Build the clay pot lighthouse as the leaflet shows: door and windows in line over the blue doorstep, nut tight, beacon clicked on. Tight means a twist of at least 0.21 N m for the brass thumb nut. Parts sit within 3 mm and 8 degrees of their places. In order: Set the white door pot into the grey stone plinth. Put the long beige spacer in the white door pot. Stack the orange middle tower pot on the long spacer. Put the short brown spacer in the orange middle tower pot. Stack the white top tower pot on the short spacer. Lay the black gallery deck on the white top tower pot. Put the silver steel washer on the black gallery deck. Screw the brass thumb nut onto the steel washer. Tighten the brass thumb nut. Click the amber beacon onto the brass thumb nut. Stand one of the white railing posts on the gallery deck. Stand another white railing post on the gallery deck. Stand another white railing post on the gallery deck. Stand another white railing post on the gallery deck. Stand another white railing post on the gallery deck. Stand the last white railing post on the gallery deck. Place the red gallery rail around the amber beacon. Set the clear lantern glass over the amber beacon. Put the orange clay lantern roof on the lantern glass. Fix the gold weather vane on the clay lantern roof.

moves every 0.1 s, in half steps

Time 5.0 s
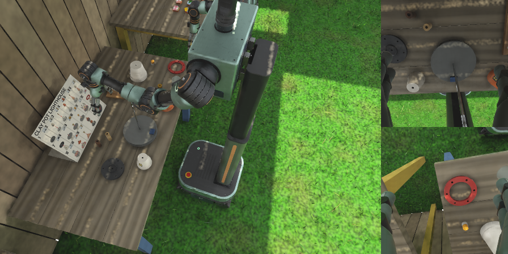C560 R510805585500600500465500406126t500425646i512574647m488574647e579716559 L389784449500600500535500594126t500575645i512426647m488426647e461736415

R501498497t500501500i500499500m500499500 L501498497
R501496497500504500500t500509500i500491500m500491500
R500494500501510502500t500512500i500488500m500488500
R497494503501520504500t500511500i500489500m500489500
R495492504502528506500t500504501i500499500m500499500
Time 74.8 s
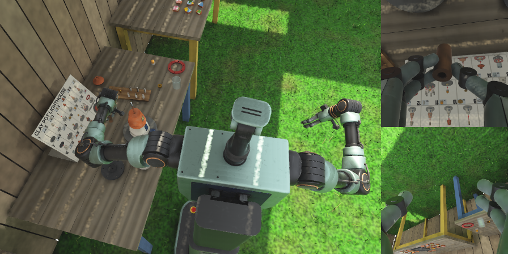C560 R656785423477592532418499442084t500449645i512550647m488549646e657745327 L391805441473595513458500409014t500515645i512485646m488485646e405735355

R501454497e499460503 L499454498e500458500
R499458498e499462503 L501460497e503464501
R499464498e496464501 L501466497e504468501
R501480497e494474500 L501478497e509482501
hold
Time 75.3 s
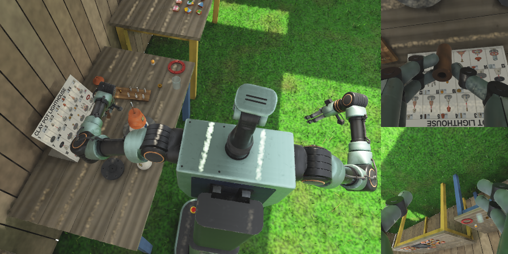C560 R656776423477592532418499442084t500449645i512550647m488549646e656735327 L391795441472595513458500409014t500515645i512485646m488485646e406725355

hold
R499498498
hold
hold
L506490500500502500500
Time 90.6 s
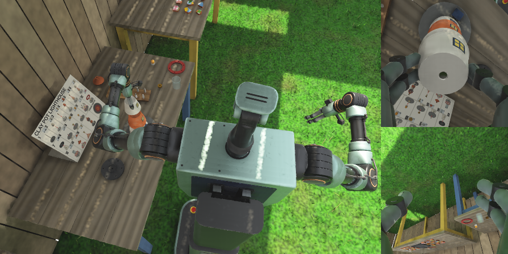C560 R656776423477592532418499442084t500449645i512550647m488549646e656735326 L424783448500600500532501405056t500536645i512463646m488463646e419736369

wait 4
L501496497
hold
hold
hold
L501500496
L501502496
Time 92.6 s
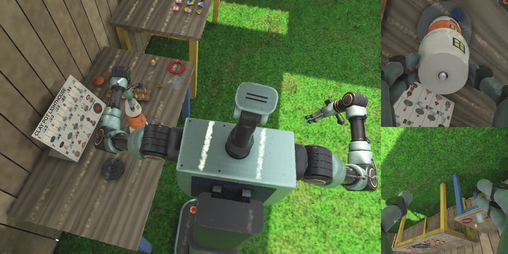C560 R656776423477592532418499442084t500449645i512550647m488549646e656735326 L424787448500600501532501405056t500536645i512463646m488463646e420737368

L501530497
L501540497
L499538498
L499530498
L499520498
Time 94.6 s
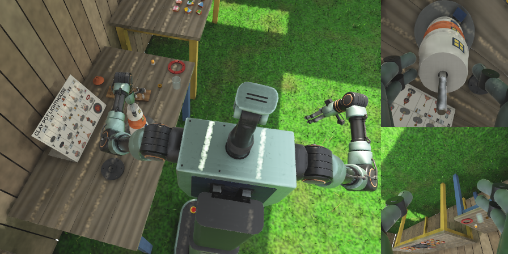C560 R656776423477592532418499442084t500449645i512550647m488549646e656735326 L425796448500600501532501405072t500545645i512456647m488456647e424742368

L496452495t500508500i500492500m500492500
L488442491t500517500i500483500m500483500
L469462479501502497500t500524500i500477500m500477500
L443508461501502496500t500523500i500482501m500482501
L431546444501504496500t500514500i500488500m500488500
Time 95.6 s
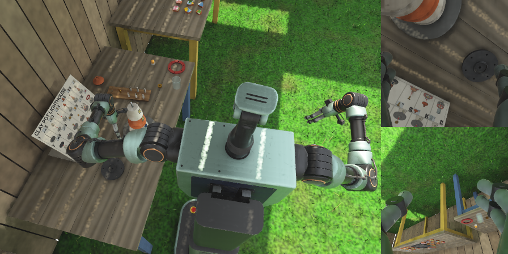C560 R656776423477592532418499442084t500449645i512550647m488549646e656735327 L404807426502600501527500404126t500575645i512426646m488426646e404723350

L473568418499506503500
L475566418499506503500
L477564417500506500500
L476562415500506500500
L473560414501506502500
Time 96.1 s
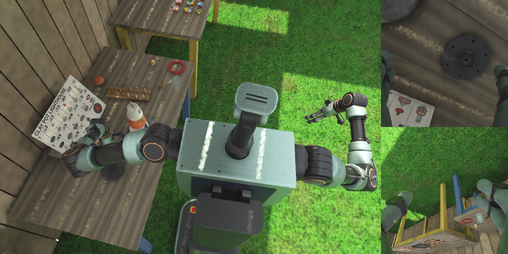C560 R656776423477592532418499442084t500449645i512550647m488549646e656735327 L396828402501600501521500402126t500575645i512426646m488426646e402720340

L473556418499504503500
L476552428499504503500
L480546445
L486538460500504500500
L493528479
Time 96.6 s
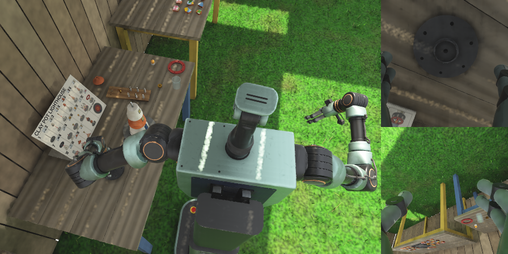C560 R656776423477592532418499442084t500449645i512550647m488549646e656735327 L390841387500600500517500401126t500575645i512426646m488426646e406726332

L497516491
hold
L501500497
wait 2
Lt500501499i500498499m500498499
Lt500509495i500491496m500491496
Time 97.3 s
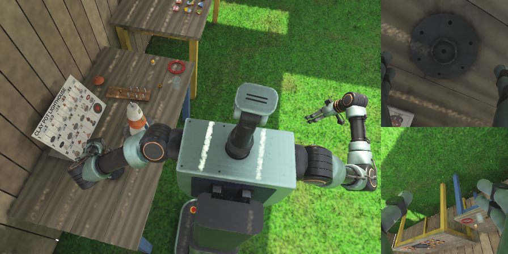C560 R656776423477592532418499442084t500449645i512550647m488549646e656735327 L390842386500600500517500401126t500575645i512426646m488426646e407728332

Lt500518488i500481489m500481489
Lt500523483i500476485m500476485
Lt500519485i500479486m500479486
hold
Lt500505495
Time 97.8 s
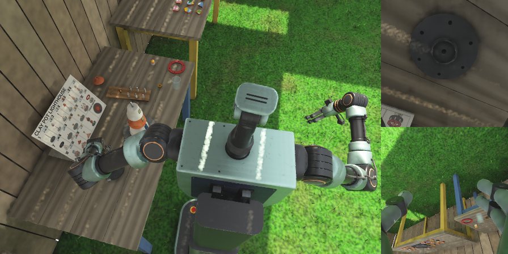C560 R656776423477592532418499442084t500449645i512550647m488549646e656735327 L390842386500600500517500401126t500600628i512399630m488399630e407728332

hold
Li500500499
Lt500492507i500510505m500510505
Lt500488510i500513508m500513508
Lt500488510i500512508
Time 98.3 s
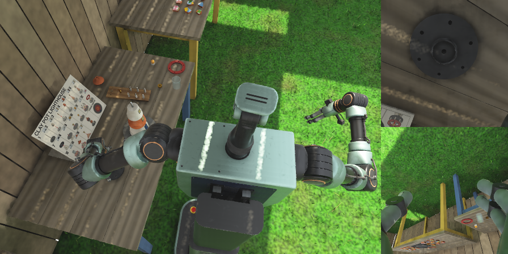C560 R656776423477592532418499442084t500449645i512550647m488549646e656735327 L390842386500600500517500401126t500594633i512407635m488407635e407728332

Lt500498501i500501500m500499499
Lt500491506i500508504m500506503
Lt500499501i500504502m500504502
L499506498t500494504i500509505m500509505
L499520498t500498502i500503502m500504503
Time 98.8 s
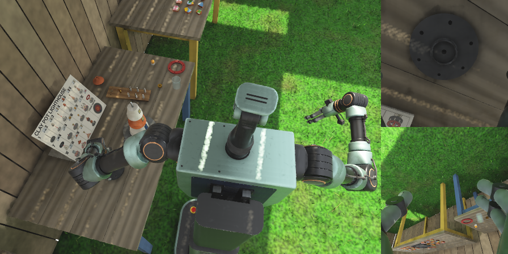C560 R656776423477592532418499442084t500449645i512550647m488549646e656735327 L390843386500600500517500401126t500587638i512416640m488414639e407729332

L499536498t500497502i500502502
L500552500t500498502i500501502m500502502
L500556500501500502500t500497503i500502502m500504503
L500552500t500497502i500502501m500503502
L499540498t500487506i500510505m500511505
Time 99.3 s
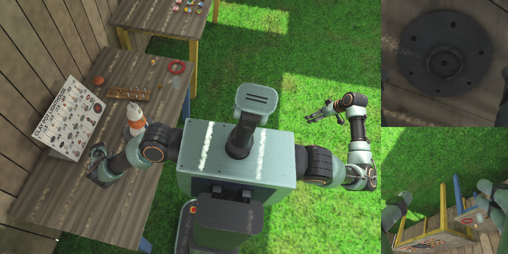C560 R656776423477592532418499442084t500449645i512550647m488549646e656735327 L389857387500600500517500401126t500583641i512418642m488418642e417742336

L501526497t500498501i500501501m500501501
L501514497
Lt500505498
Li500499499
Lt500496502i500505503m500505503
Lt500492503i500506503m500506503
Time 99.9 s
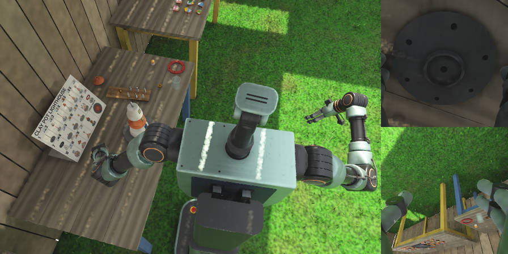C560 R656776423477592532418499442084t500449645i512550647m488549646e656735327 L390860386500600500517500401126t500581642i512420643m488420643e420745339

L499498498t500493503m500507503
Lt500497502i500506502m500506502
Lt500500501m500505501
Lt500499501i500504501m500506501
Lt500496500i500506500m500505500
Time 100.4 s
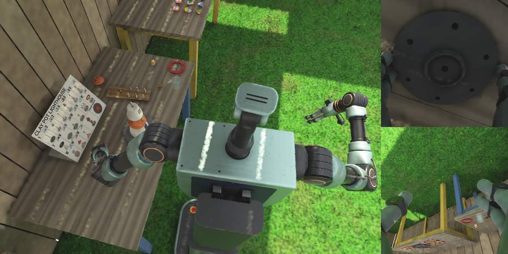C560 R656776423477592532418499442084t500449645i512550647m488549646e656735327 L390860386500600500517500401126t500576645i512427646m488428647e420745339

Lt500495500m500499500
Lt500499500i500501500m500501500
Lt500491504i500506503m500508503
Lt500482506i500514505m500516504
Lt500474506i500521505m500520504
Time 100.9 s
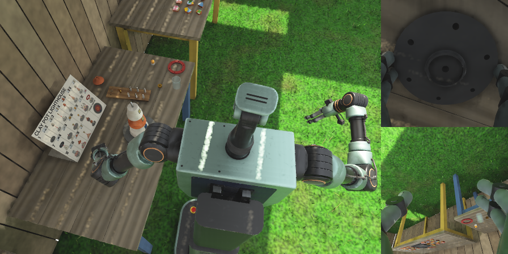C560 R656776423477592532418499442084t500449645i512550647m488549646e656735327 L390859386500600500517500401126t500573646i512431647m488431647e420745339

L499496498t500475506
L499484498
L499470498
L499468498
L501476497
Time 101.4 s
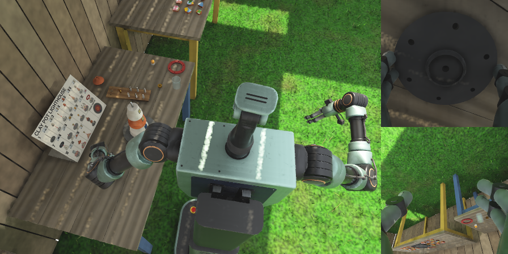C560 R656776423477592532418499442084t500449645i512550647m488549646e656735327 L389856386499600500517500401124t500573646i512431647m488431647e417741336

L501486497
hold
hold
hold
hold
L500484513
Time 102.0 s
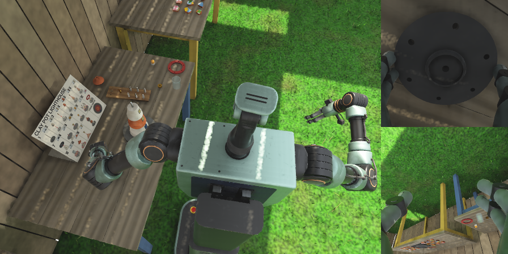C560 R656776423477592532418499442084t500449645i512550647m488549646e656735327 L390853386500600500517500401124t500573646i512431647m488431647e415740335

L500468530499498498500
L500450549499496498500
L500436564501494497500
L501428574501492496500
L502422576501492496500
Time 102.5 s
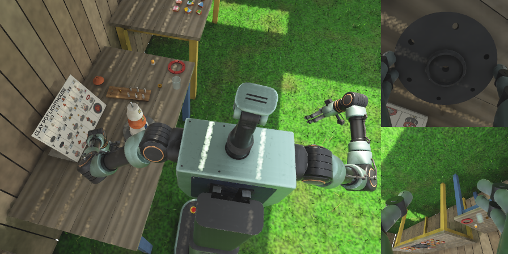C560 R656776423477592532418499442084t500449645i512550647m488549646e656735327 L390840401502600500521500402124t500573646i512431647m488431647e411734340

L502420571501494497500
L502418570501494497500
L503416567499492498500
L505412566500492500500
L506410564501494502500
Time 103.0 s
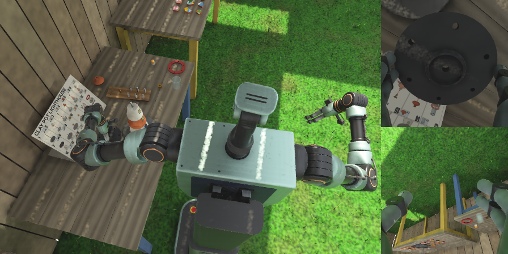C560 R656776423477592532418499442084t500449645i512550647m488549646e656735327 L391818420503600501528500404124t500573646i512431647m488431647e406726349

L506408559501494502500
L509406554
L511404549499496503500
L515402548497496503500
L521402546498496505500
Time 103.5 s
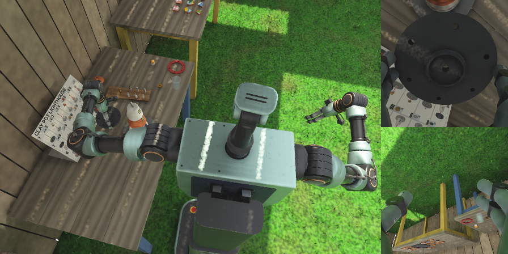C560 R656776423477592532418499442084t500449645i512550647m488549646e656735327 L394792436501600500532500405124t500573646i512431647m488431647e404720358

L531404544499496504500
L538408540499496504500
L556420537499494503500
L575436532498494501500
L589464523499494498500
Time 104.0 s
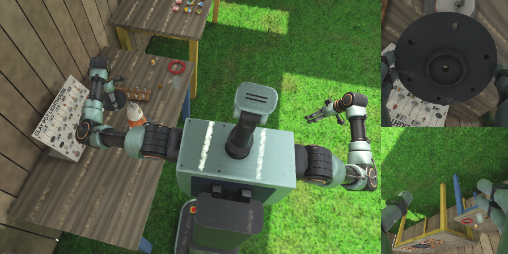C560 R656776423477592532418499442084t500449645i512550647m488549646e656735327 L405772446498600499536500407124t500573646i512431647m488431647e410723369

L595492515501492497500
L577518506503492497500
L549530501502494495500
L525532498
L505524496
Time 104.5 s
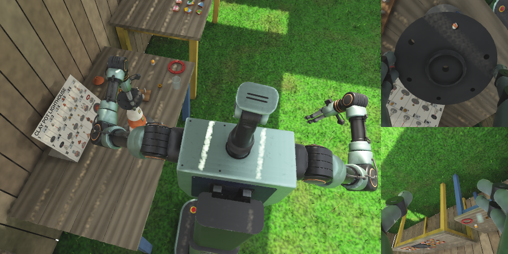C560 R656776423477592532418499442084t500449645i512550647m488549646e656735326 L424774449501600500542499409124t500573646i512431647m488431647e418733371

L501514496
hold
hold
hold
L499498498
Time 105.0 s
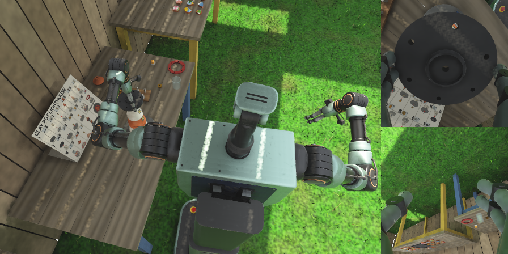C560 R656776423477592532418499442084t500449645i512550647m488549646e656735326 L424777449501600500542499409124t500573646i512431647m488431647e418734371

L497502499
L499506498
L499508498
L499508496
L499508496
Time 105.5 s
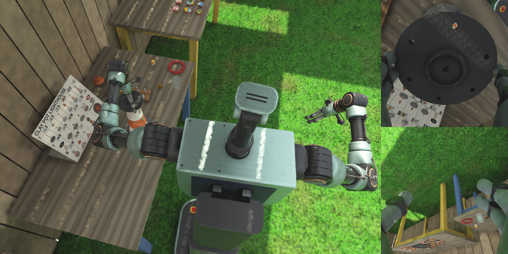C560 R656776423477592532418499442084t500449645i512550647m488549646e656735326 L424779449501600500542499409124t500573646i512431647m488431647e419734371

L501510497
L501508497
hold
hold
hold
L499512498
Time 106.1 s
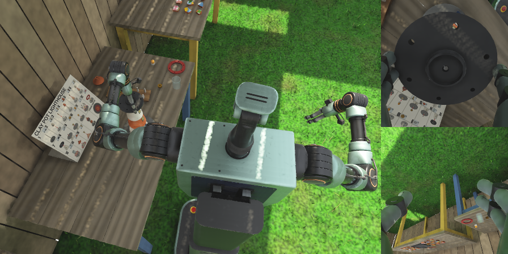C560 R656776423477592532418499442084t500449645i512550647m488549646e656735326 L424781449501600500542499409124t500573646i512431647m488431647e419735371

L499526498
L501536496502500499500
L499536496
L499528498
L501516497
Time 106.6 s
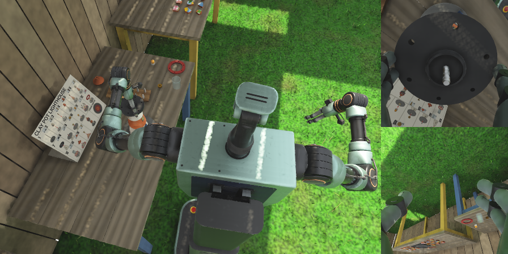C560 R656776423477592532418499442084t500449645i512550647m488549646e656735326 L424790449501600500542500409124t500573646i512431647m488431647e421738369

hold
hold
hold
Rt500497501i500504501m500504501 L499498498
Rt500489502i500512501m500512501
Rt500484502i500519501m500519501
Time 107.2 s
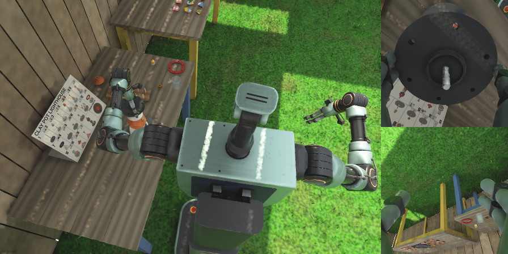C560 R656776423477592532418499442098t500442647i512557648m488557648e656735326 L424790449501600500542500409124t500573646i512431647m488432647e422739369

Rt500481500i500519500m500519500
Ri500513499m500514499
Rt500491498i500506499
Rt500496499
Rt500499500
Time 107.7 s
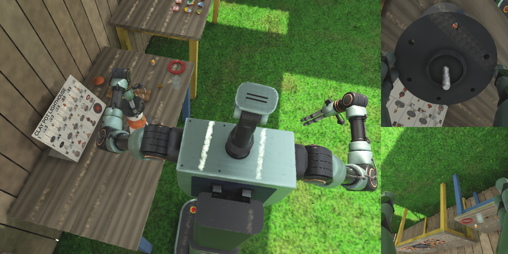C560 R656776423477592532418499442126t500425646i512573647m488574647e656735326 L424790449501600500542500409124t500573646i512431647m488432647e422739369

Lt500481505i500514503m500513503
Rt500501500 Lt500494502i500505501m500504501
Lt500501500i500499500m500499500
Lt500502499i500498500m500498500
Lt500503499i500497500m500497500
Lt500504498i500496499m500496499
Lt500505497i500494498m500494498
L499500498t500502499i500495498
Lt500501499i500496498m500496498
